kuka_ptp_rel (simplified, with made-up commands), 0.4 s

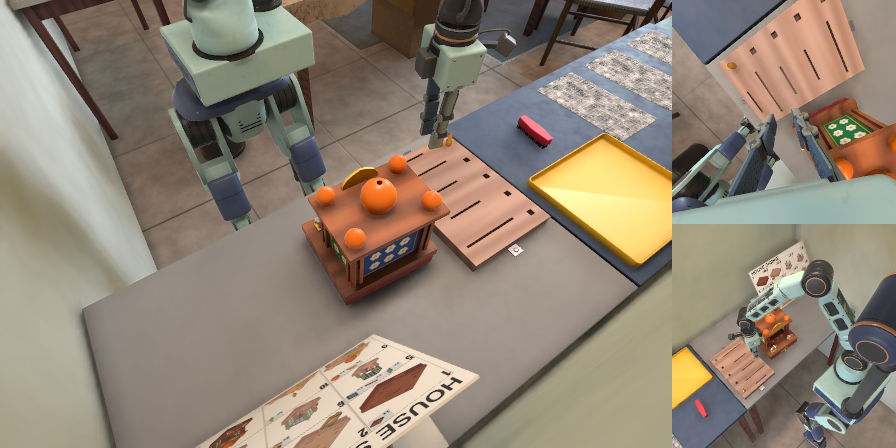R joints -14 30 20 109 -15 43 -31, 431 226 154, 0 -1 -100, 96 -30 0, 29. Torso joints 383. Base. Camera 804 -209 629, -50 29 -81, 54 84 -4

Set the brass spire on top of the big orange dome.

PTP_REL {A1 -12.90, A2 6.03, A3 -3.10, A4 -2.92, A5 -1.17, A6 -3.22, A7 17.73}
GRIP(28.9)
